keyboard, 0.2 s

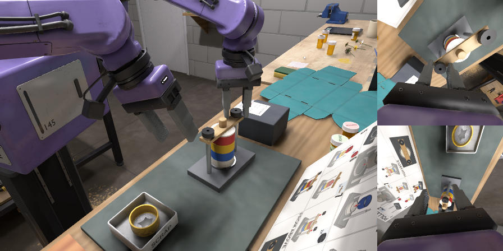R -40 255 380, 40 91 5, -81 33 48, 60. L 95 307 537, 0 100 0, -100 0 1, 35. Base. Camera 457, -3 54 84, 100 6 0

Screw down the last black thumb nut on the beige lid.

L> x16
